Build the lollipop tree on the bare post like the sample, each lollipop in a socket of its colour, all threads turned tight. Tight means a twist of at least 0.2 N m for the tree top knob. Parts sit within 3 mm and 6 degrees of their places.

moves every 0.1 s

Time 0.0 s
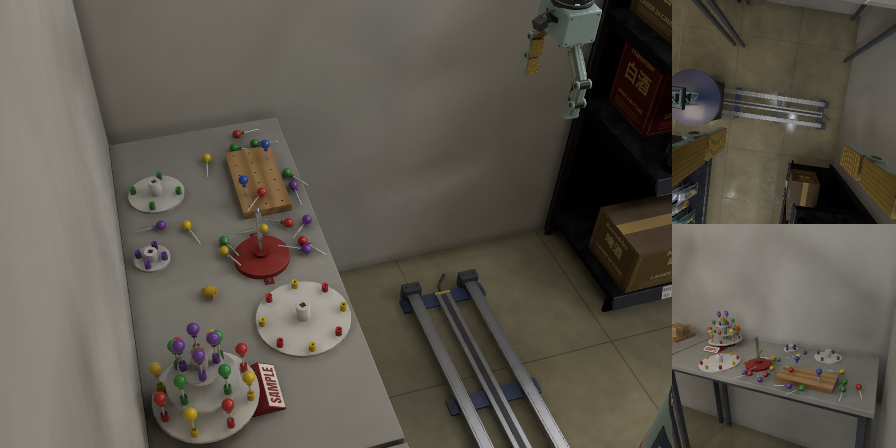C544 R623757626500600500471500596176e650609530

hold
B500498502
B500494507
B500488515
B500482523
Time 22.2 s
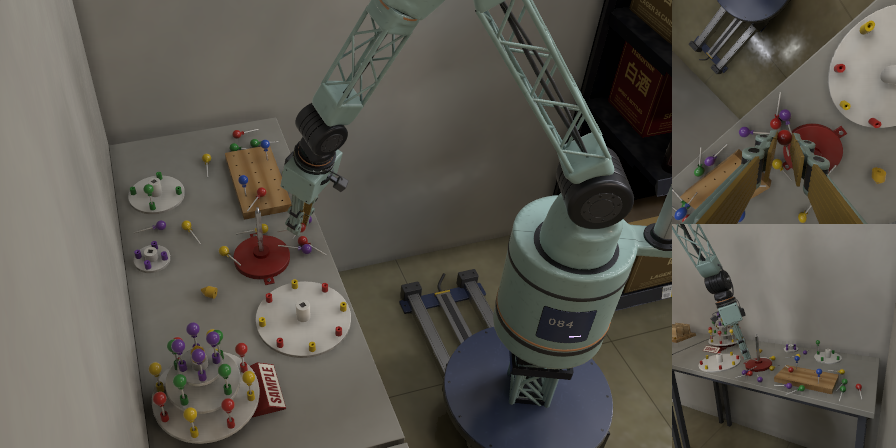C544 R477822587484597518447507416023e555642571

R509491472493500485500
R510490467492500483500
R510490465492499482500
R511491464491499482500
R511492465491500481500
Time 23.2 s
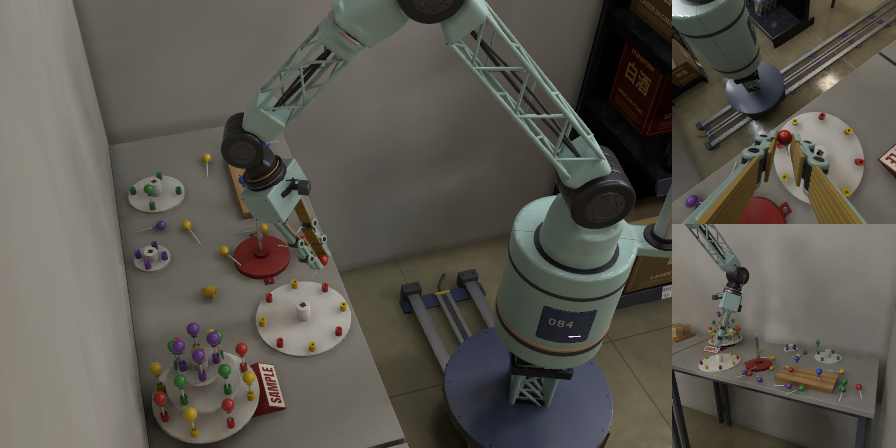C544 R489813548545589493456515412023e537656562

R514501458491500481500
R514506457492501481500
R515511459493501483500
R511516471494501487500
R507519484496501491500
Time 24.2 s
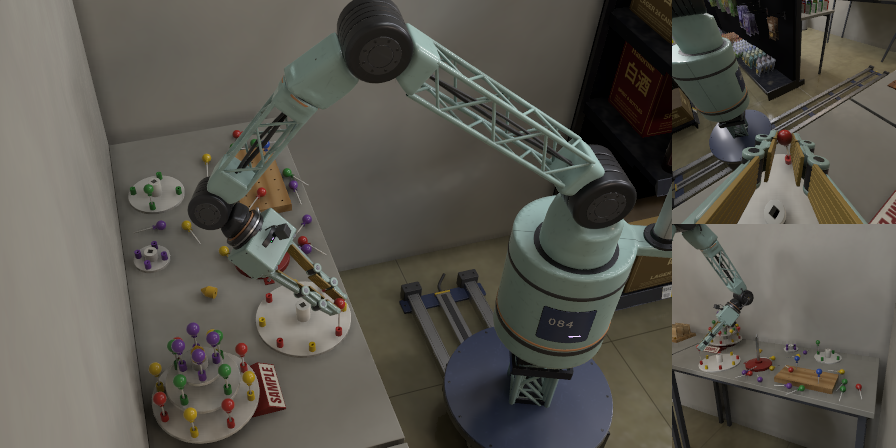C544 R497821525572567481461516409023e516678553

R501500500501500501500
R500500500
hold
R500502501
R501506501
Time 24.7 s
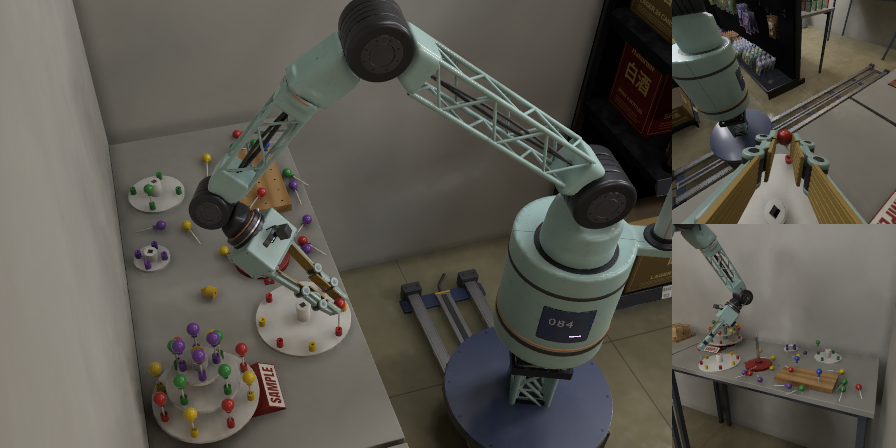C544 R497822525571568482461516409023e516677552

R500508501
R500509500
R500509500
R500510500
R500509500
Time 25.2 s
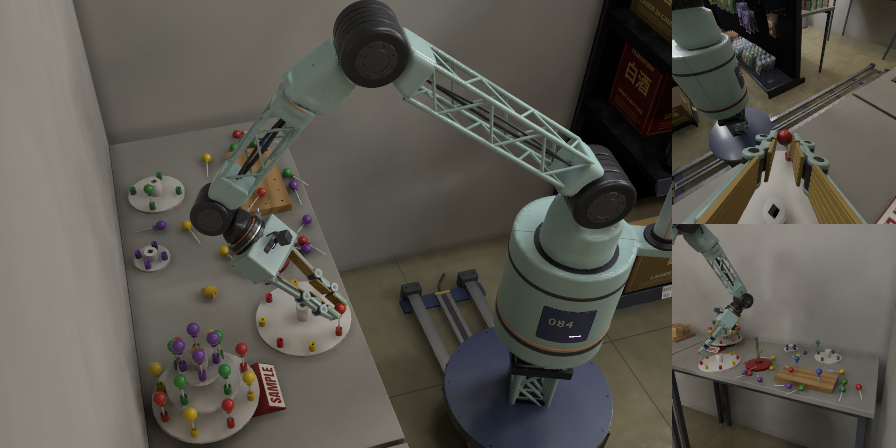C544 R497827525571568482461516409023e514681552

R500506500
R500503500
hold
hold
R500501500500500500510
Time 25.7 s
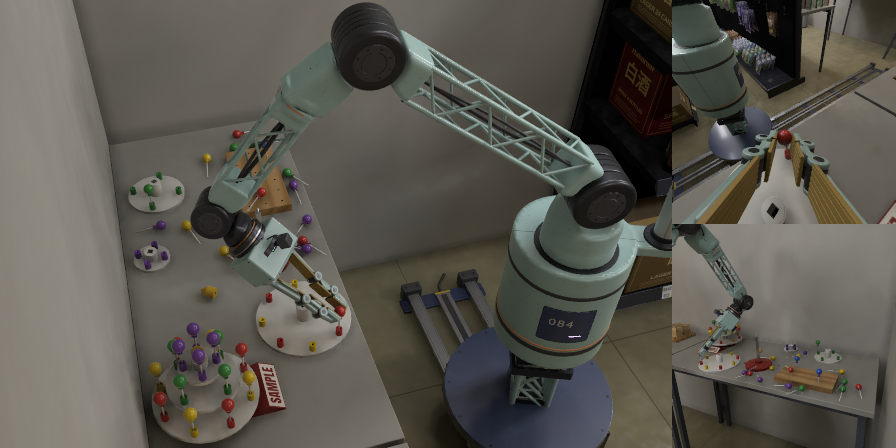C544 R497828525571568482461516409023e513681552

hold
hold
R500499500
R499497500
R497494500
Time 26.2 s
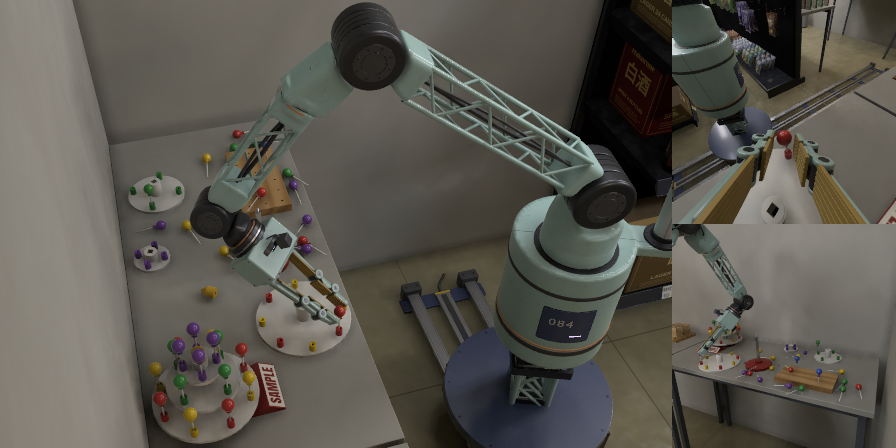C544 R497828525571568482461516409034e513681552

R492488501
R484479503
R473479505499501501496
R461488508498503502500
R453497512498505502500
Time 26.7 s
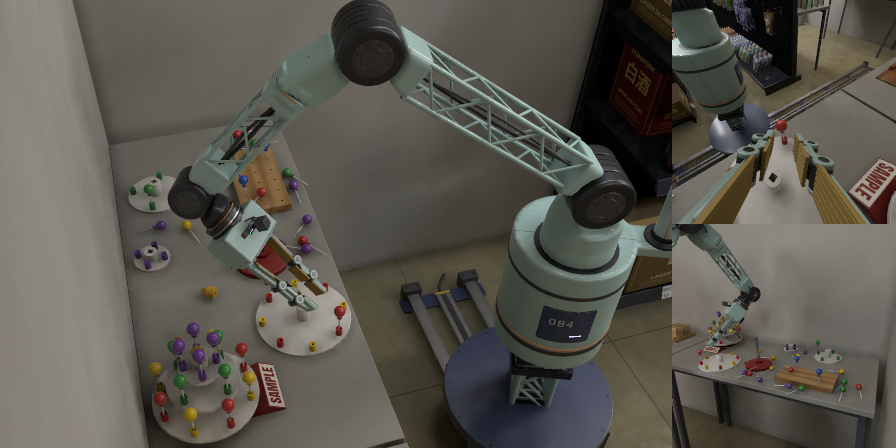C544 R482819528569569479458514410030e513681555

R452502517498505502500
R454506521497506503500
R456508525497506504500
R457508529497506505500
R459509531497506505500
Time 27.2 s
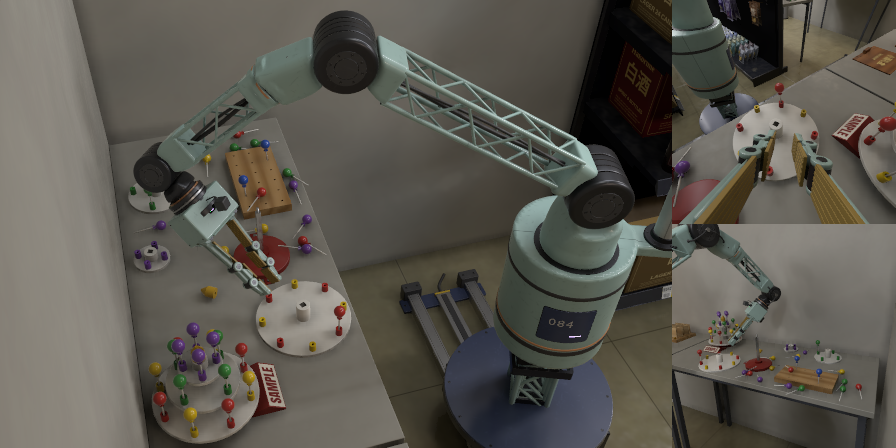C544 R458822541563572469449508414030e503694567

R462510534497506504500
R464511536498506504500
R467511538498506504500
R469512539498505504500
R471513541498504504500
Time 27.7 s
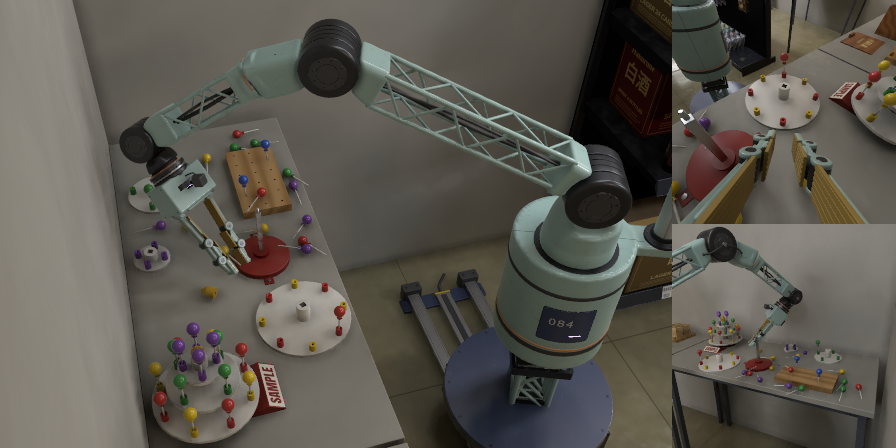C544 R439827561555573461441501419030e496707583

R475513543
R479513544
R483514542
R489512537
R494511527
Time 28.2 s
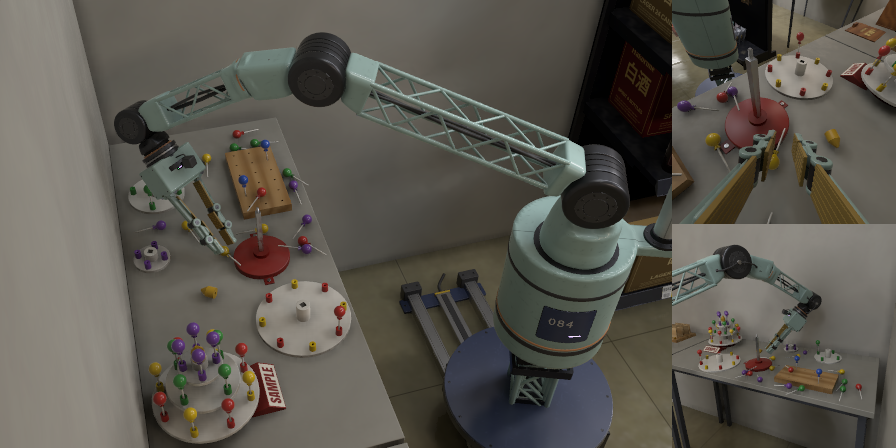C544 R430833583554574459440499420030e491723598

R497508517
R499508509
R500505505501500500500
hold
hold
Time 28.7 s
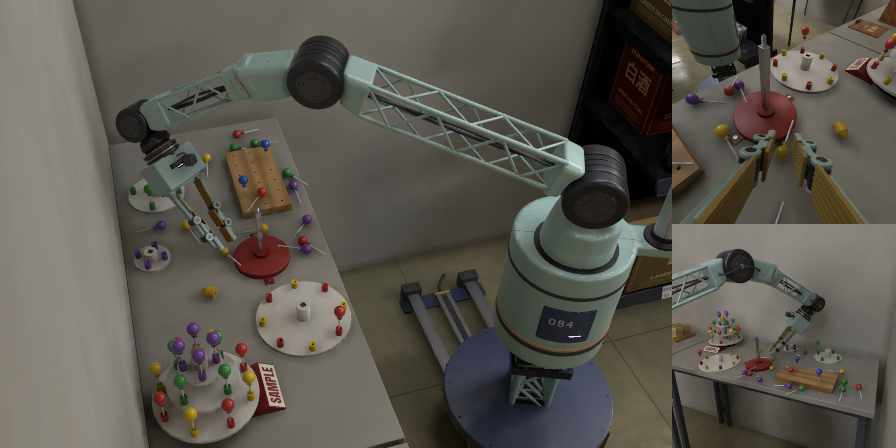C544 R429836587554574459440500420030e490726601

hold
R500507500
R500514500
R500515500
R500510500
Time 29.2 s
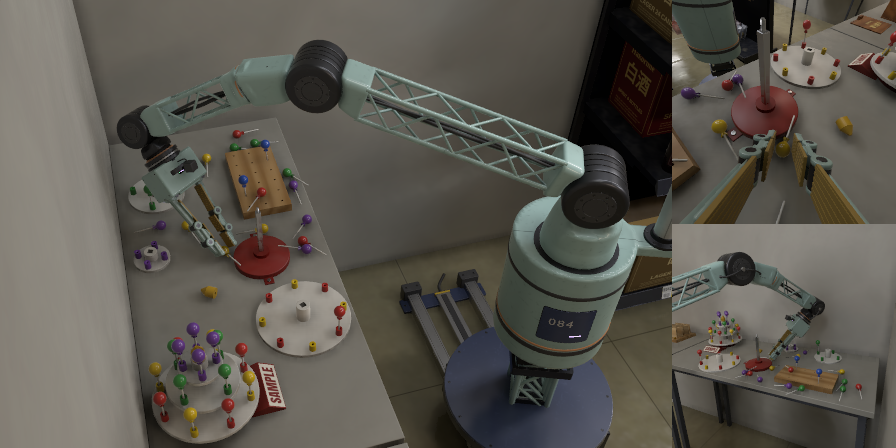C544 R429840587554574460440500420030e489729601

R500507500
R500505500
hold
hold
R500499500500500500470
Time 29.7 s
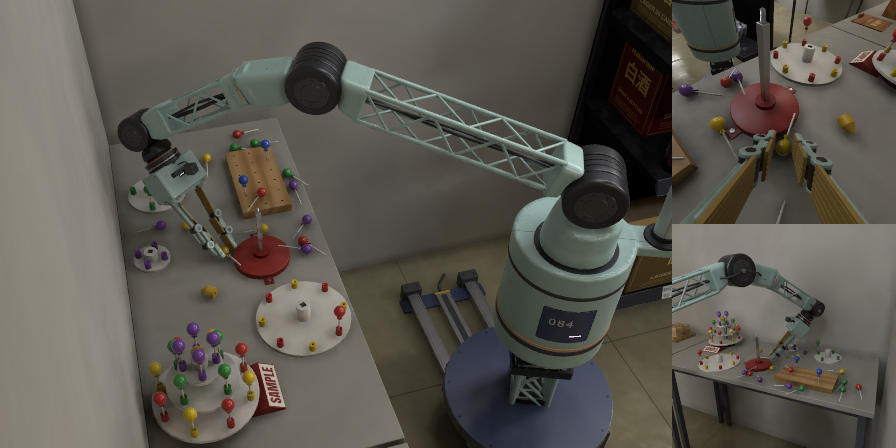C544 R429842587554574460440500420030e489730601

hold
hold
hold
hold
hold
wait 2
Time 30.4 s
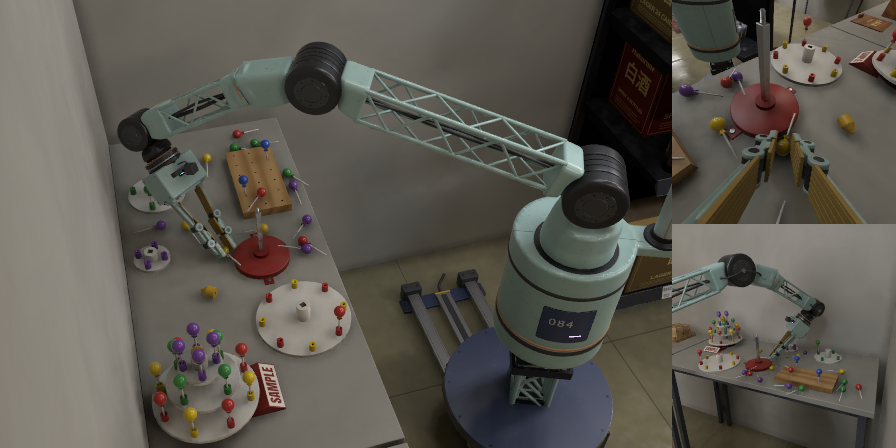C544 R429842587554574460440500420023e489730601

R500495500
R500490498501500501500
R502485488505500505500
R504484478510500509500
R506484474513500512500
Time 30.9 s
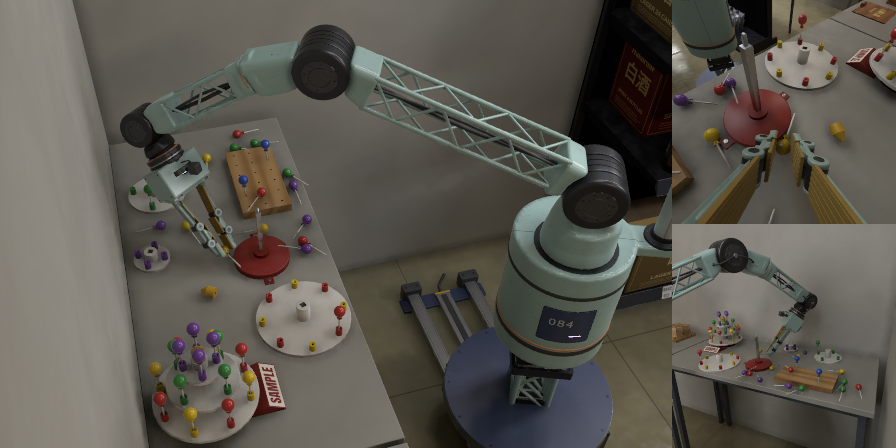C544 R430836580547581466439502421023e493717596

R508486474514500512500
R510486475514500512500
R512486477515500513500
R514487479515500513500
R515488480515500513500
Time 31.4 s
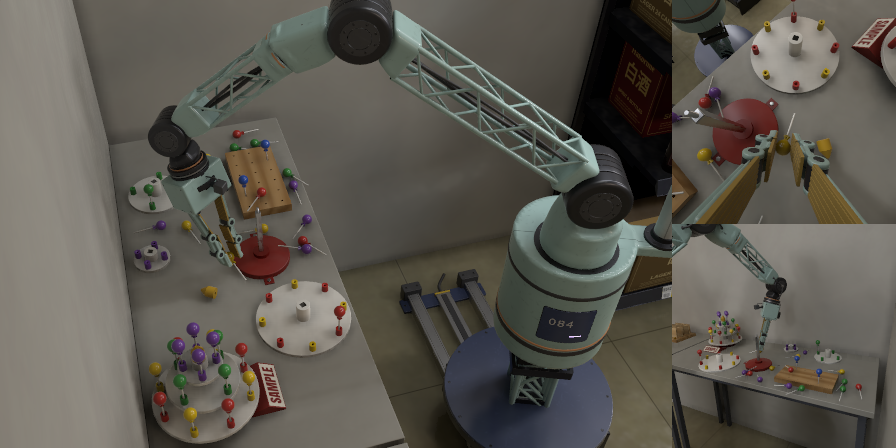C544 R437830568526596489437508422023e510684576

R515488481515500513500
R516488483515500513500
R517490485515500512500
R518491485515501511500
R519491486515501511500
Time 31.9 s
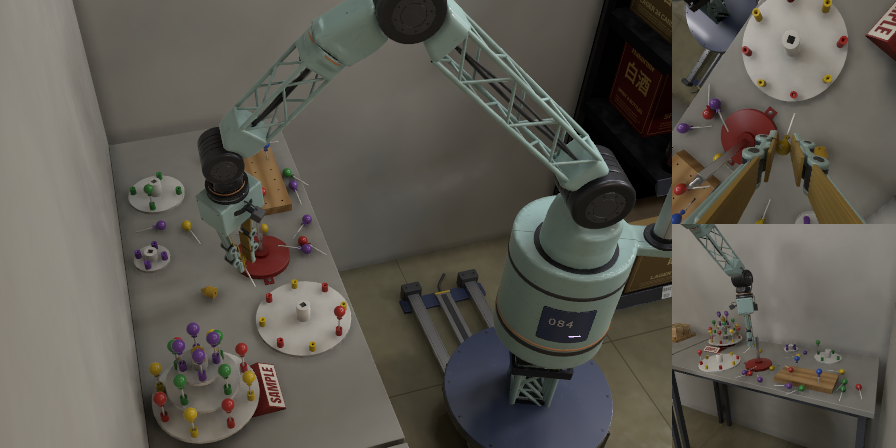C544 R447824559502599515434513426023e530662559

R520491488515500512500
R520492490514500511500
R521493491514501510500
R520494492514501510500
R521494494514501510500
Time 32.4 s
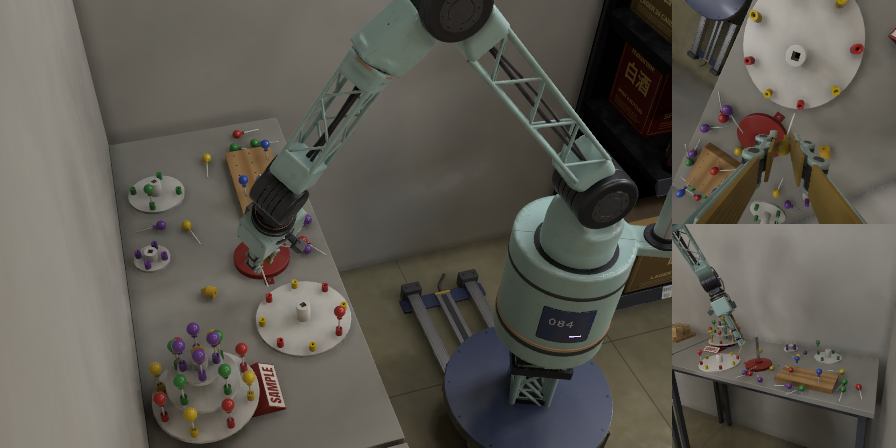C544 R458820554480590539431515430023e544652543

R523495496514501511500
R526496498514501511500
R528497500515501511500
R530499503515501511500
R527503505514502511500
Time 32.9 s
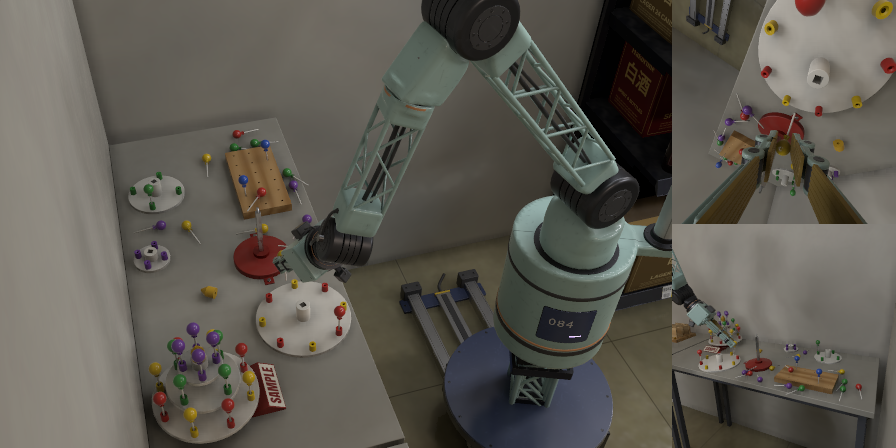C544 R474818553461571559427516434023e551651528

R521506506511502509500
R513508505508502504500
R506508504
R500506502501501500500
hold
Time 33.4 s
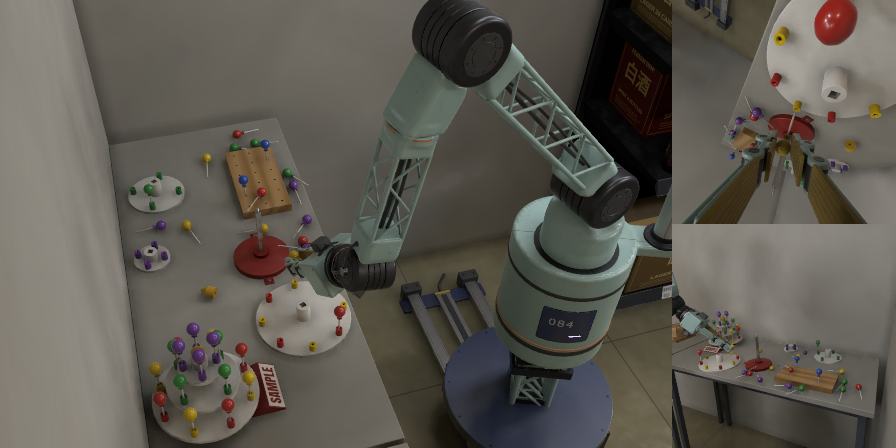C544 R478822555458562566425517436023e548658519

hold
hold
hold
R500503500
R500506500
R500508500
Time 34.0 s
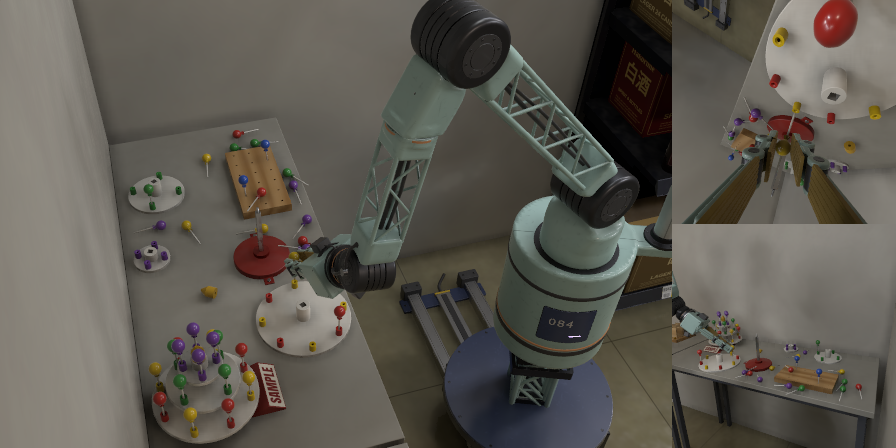C544 R478823555458562566425517436023e547658518

R500509500
R500510499
R500510499
R500508500
R500506500
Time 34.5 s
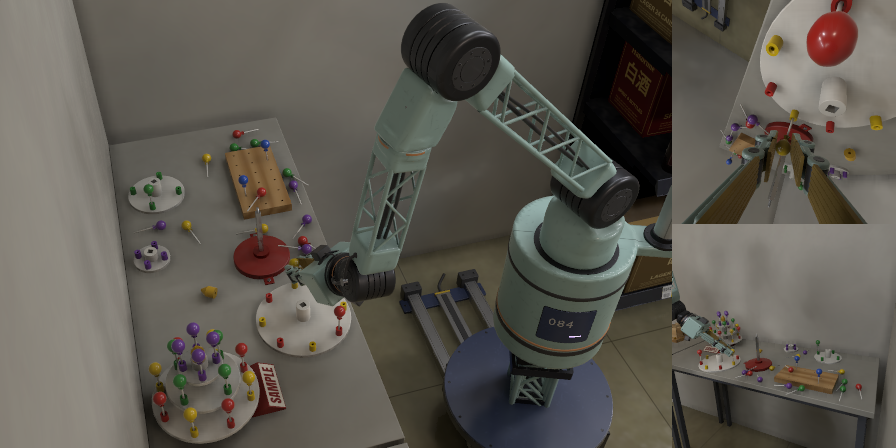C544 R478828555458562566425517436023e543662516

hold
hold
hold
hold
R500500500500500500510
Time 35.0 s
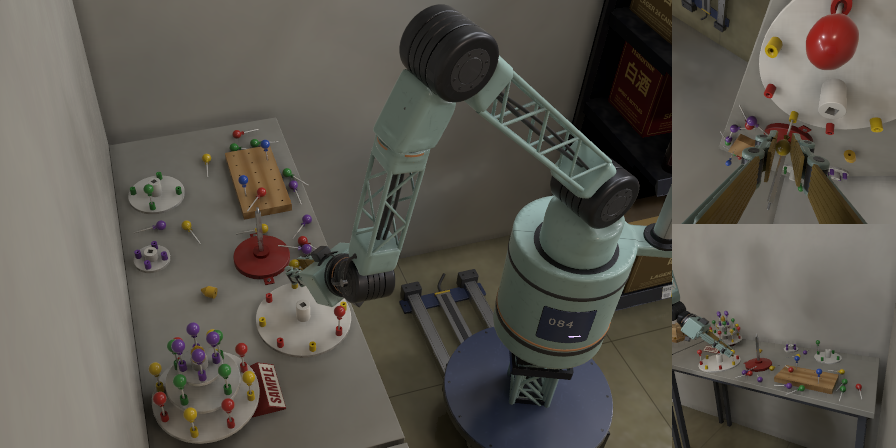C544 R478829555458563566425517436023e543663516

hold
hold
hold
R501498499
R502494497
